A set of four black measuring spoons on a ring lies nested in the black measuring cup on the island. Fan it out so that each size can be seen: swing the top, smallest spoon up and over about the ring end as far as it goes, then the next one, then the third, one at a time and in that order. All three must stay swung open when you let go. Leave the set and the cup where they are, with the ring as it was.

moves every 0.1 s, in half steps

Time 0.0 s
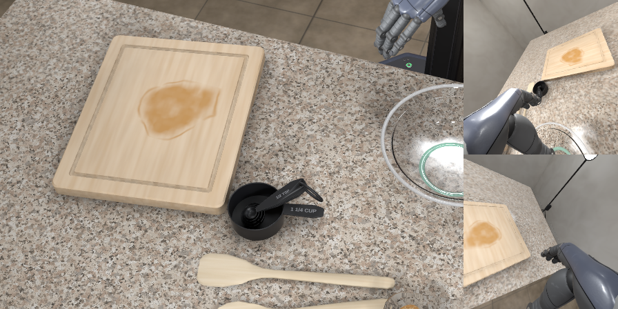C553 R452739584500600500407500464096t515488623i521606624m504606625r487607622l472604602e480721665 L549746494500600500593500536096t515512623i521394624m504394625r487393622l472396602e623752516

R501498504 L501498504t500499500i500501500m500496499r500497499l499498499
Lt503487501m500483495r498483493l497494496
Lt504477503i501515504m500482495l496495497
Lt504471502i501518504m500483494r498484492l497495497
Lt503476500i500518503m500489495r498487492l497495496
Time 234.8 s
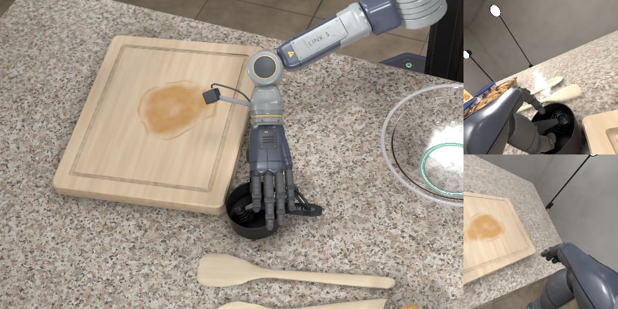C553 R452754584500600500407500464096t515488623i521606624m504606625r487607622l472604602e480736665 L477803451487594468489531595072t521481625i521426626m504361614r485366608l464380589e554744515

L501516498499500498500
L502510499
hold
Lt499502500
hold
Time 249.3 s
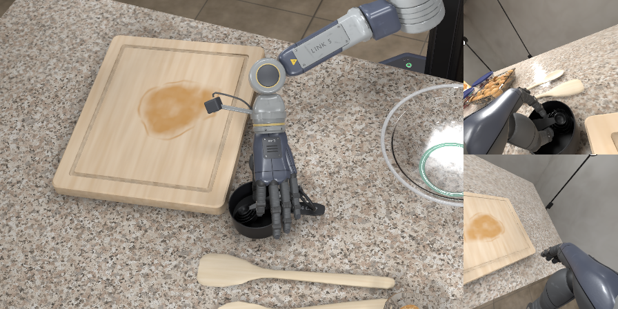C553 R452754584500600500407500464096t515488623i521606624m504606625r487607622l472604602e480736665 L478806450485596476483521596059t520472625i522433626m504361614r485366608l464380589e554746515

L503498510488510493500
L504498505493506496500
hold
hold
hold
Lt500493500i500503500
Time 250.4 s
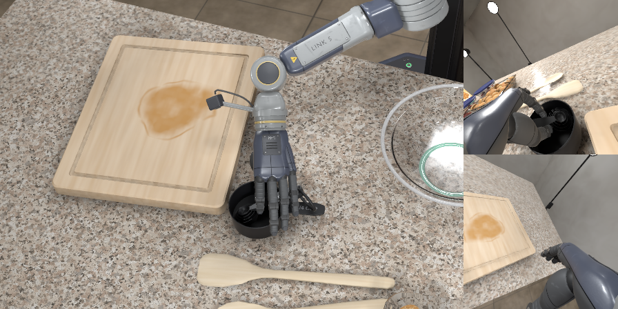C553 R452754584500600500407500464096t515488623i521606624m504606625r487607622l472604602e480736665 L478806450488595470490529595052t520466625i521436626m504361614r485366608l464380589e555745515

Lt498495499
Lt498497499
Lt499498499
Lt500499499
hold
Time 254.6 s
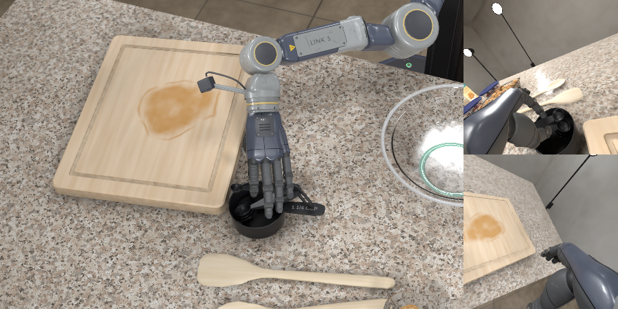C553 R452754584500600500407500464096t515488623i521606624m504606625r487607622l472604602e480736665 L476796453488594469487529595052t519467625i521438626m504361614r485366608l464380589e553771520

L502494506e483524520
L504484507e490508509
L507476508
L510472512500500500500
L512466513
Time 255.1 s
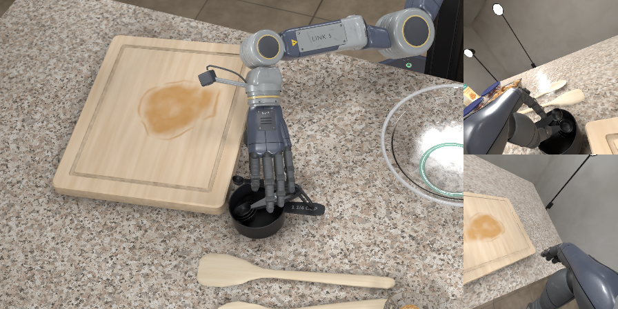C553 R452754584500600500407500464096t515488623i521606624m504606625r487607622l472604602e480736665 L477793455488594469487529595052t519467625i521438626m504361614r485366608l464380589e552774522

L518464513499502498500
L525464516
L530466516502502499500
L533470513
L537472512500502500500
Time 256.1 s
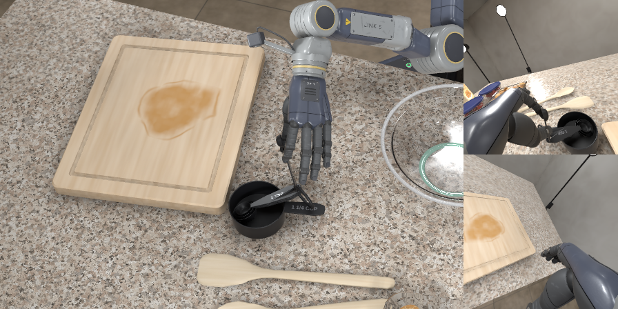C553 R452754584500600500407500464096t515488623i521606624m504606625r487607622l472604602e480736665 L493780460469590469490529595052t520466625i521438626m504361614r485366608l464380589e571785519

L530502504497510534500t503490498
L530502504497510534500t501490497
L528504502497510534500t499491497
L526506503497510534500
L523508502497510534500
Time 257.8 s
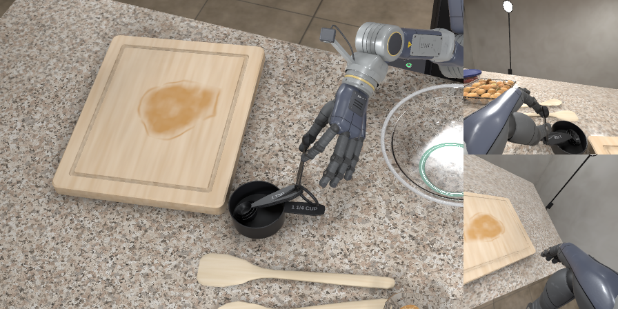C553 R452754584500600500407500464096t515488623i521606624m504606625r487607622l472604602e480736665 L501781460431567473490528596049t520462625i521434627m504361614r485366608l464380589e587804531

hold
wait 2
Lt501505500i500497500
Lt504507500
Lt506507500i499497500
Lt503509501i500497500
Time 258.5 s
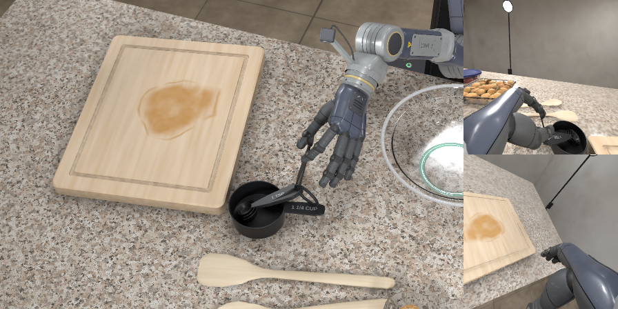C553 R452754584500600500407500464096t515488623i521606624m504606625r487607622l472604602e480736665 L501781460431567473490528596058t525469625i520431627m504361614r485366608l464380589e587804531

Lt498510501i500497500
Lt496510501i501497500
Lt496508500i501497500
Lt498507500i500497500
Lt499504499
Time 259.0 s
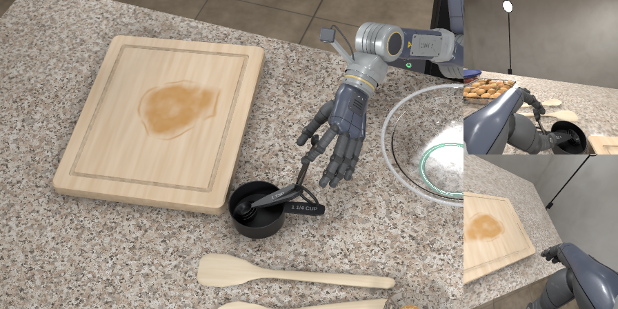C553 R452754584500600500407500464096t515488623i521606624m504606625r487607622l472604602e480736665 L501781460431567473490528596073t521482625i521427627m504361614r485366608l464380589e587804531

hold
hold
hold
hold
R502490501e499492498 L501490502e498490501
R502474501e499476498 L501474502e498476501
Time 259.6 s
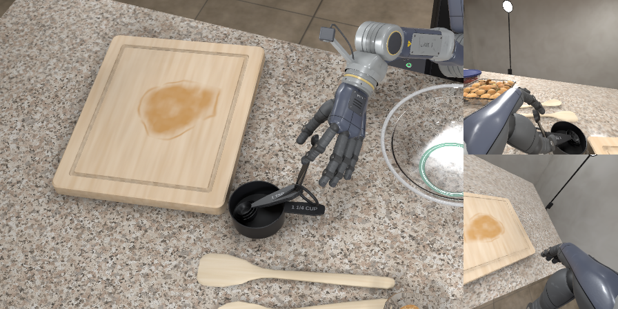C553 R452752584500600500407500464096t515488623i521606624m504606625r487607622l472604602e480735665 L501780460431567473490528596075t521484625i521426627m504361614r485366608l464380589e587803531

R501460504e499462498 L503458503e498462499
R502450506e501456498 L503448503e496454495
R501448504e501454496 L501446504e496452495
R502450501e501456496 L501450504e497454497
R502456501e501458498 L501456502e498456499
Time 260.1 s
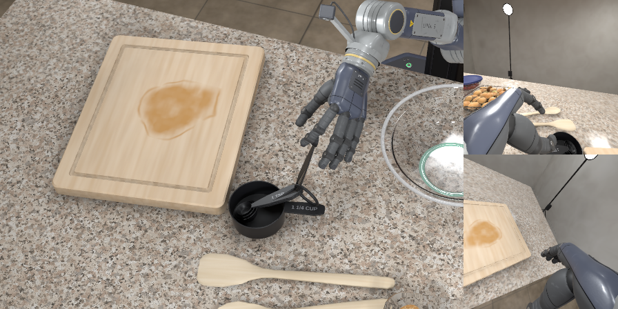C553 R452739584500600500407500464096t515488623i521606624m504606625r487607622l472604602e480723665 L501766460431567473490528596075t521484625i521426627m504361614r485366608l464380589e587791531

R501460504e500460500 L501458502e500458500
R501460504e500460500 L501458504e500458500
R501466504e498464501 L503466503e501462504
R503480503e498478501 L503480503e502476506
hold
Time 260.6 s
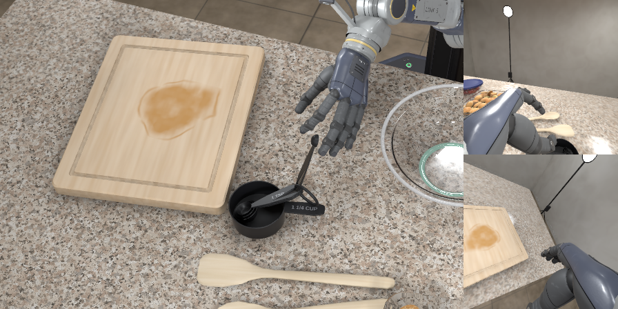C553 R452731584500600500407500464096t515488623i521606624m504606625r487607622l472604602e480713665 L501759460431567473490528596075t521484625i521426627m504361614r485366608l464380589e587781531

hold
hold
hold
L501496504t500506500i500498500
Lt500497500i500506499
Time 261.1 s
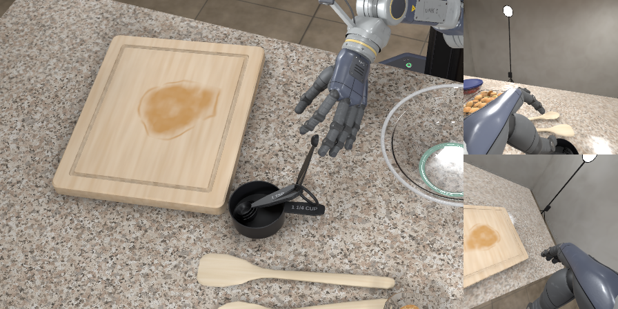C553 R452731584500600500407500464096t515488623i521606624m504606625r487607622l472604602e480714665 L501759460431567473490528596076t521485625i521426627m504361614r485366608l464380589e587781531

R501498504 Lt499488500
Lt499488500
Lt500491500i500503500
hold
Lt500499500
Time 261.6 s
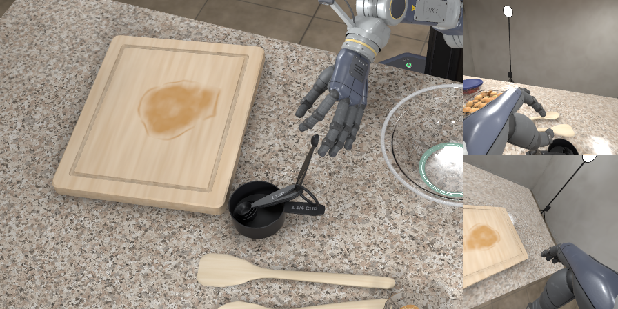C553 R452731584500600500407500464096t515488623i521606624m504606625r487607622l472604602e480714665 L501759460431567473490528596060t520473625i521433626m504361614r485366608l464380589e587781531

hold
Lt500499500
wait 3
L509506487501498496500
L517514472502496493500
L524524460504494491500
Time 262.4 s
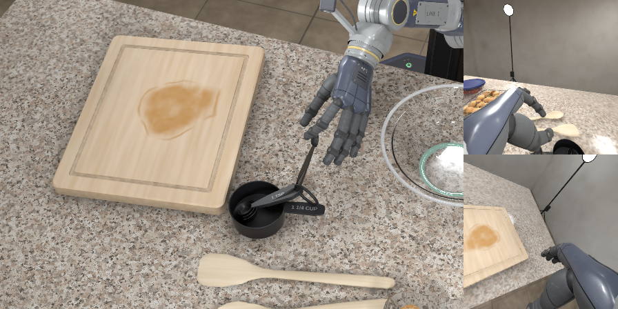C553 R452731584500600500407500464096t515488623i521606624m504606625r487607622l472604602e480714665 L503761456434570473489527596059t520472625i521433626m504361614r485366608l464380589e587780531

L527532455505492488500
L526544453506490484500
L523554458507490481500e499486488
L514566475505490482500e499496496
L507574490504492484500
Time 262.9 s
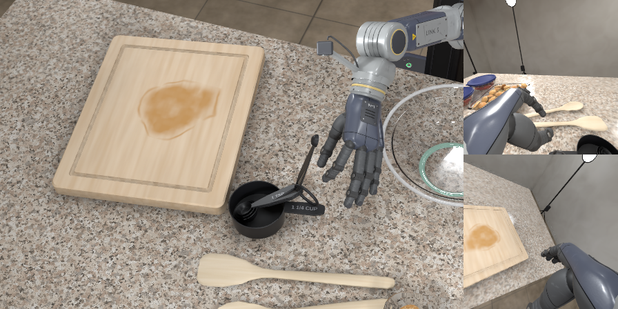C553 R452731584500600500407500464096t515488623i521606624m504606625r487607622l472604602e480713665 L509777445448581472485523596059t520472625i521433626m504361614r485366608l464380589e587778528

L502580499505494488500
L499574502504494491500
L497564505502496493500
L499554504501498496500
L501540502501498496500
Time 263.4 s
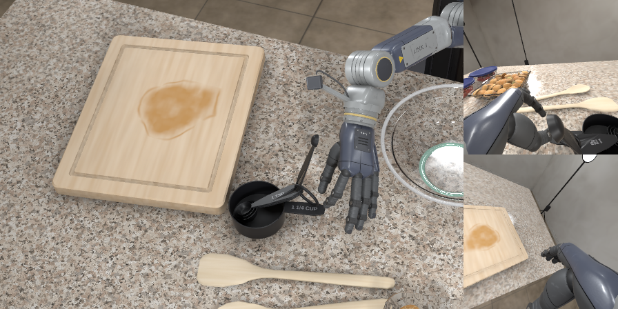C553 R452731584500600500407500464096t515488623i521606624m504606625r487607622l472604602e480714665 L509796444455585473483522596059t520472625i521433626m504361614r485366608l464380589e586782533

L501530502
L499514502e499496498
L501502504500498500500e500496494
hold
hold
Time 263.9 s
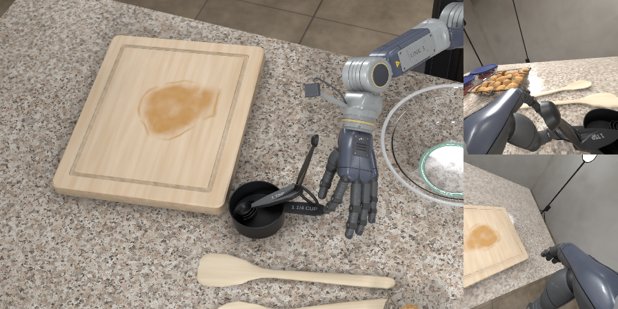C553 R452731584500600500407500464096t515488623i521606624m504606625r487607622l472604602e480714665 L509799444456586472482522596059t520472625i521433626m504361614r485366608l464380589e586783533

hold
hold
L498498501
L493498498
L493498496
L496498495
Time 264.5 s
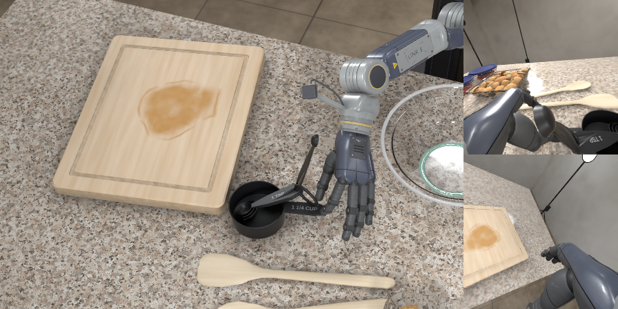C553 R452731584500600500407500464096t515488623i521606624m504606625r487607622l472604602e480714665 L507799444456586472482522596059t520472625i521433626m504361614r485366608l464380589e585782532

L496496495
L496496495
L497498497
L497498497
L498498499
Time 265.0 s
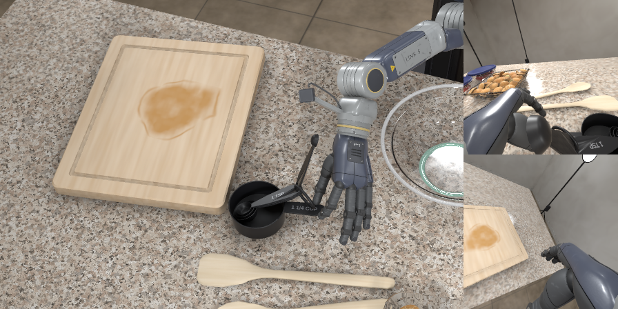C553 R452731584500600500407500464096t515488623i521606624m504606625r487607622l472604602e480714665 L506799441456586472482522596059t520472625i521433626m504361614r485366608l464380589e583780531

L500498500
hold
hold
L504482499
L505466496
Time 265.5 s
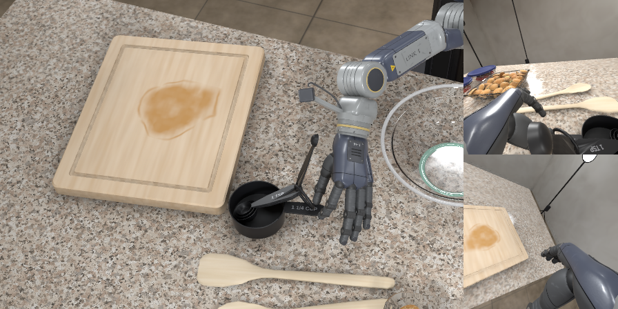C553 R452731584500600500407500464096t515488623i521606624m504606625r487607622l472604602e480714665 L506797441456586472482522596059t520472625i521433626m504361614r485366608l464380589e583780530

L505454494
L502448493
L492436494499500496500
L477434500500500492500e475456465
L453450511501502483500
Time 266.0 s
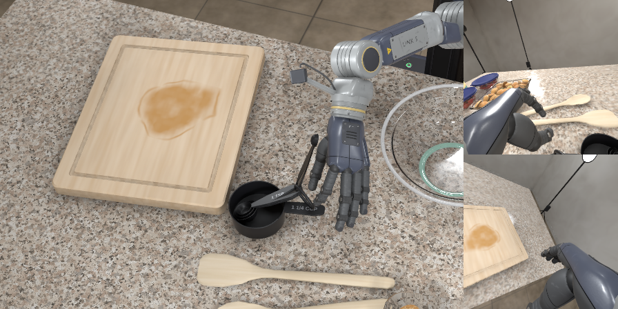C553 R452731584500600500407500464096t515488623i521606624m504606625r487607622l472604602e480714665 L503782439460587472483523596059t520472625i521433626m504361614r485366608l464380589e580773524

L434474523502502472500
L426500534501500468500
L429522537499498469500
L440540538499500475500
L450546535499500482500
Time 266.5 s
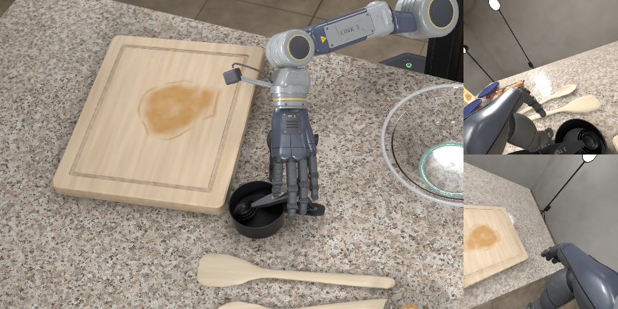C553 R452731584500600500407500464096t515488623i521606624m504606625r487607622l472604602e480714665 L485787448485595473489525596059t520472625i521433626m504361614r485366608l464380589e562762522

L461550530501500489500
L468548526501500496500
L478546519
L485540515
L494532508
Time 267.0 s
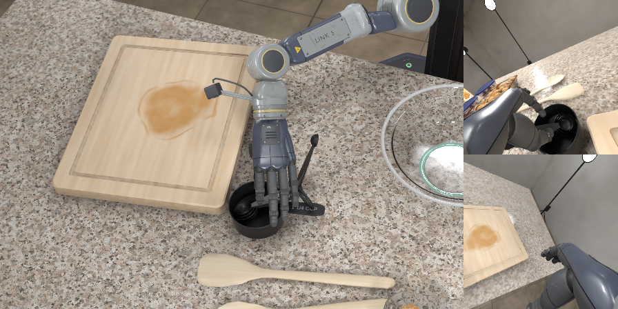C553 R452731584500600500407500464096t515488623i521606624m504606625r487607622l472604602e480713665 L478800452488596474490525596059t520472625i521433626m504361614r485366608l464380589e554762527

L499524502
L502512501
hold
hold
L503504503
L502510501498502501500
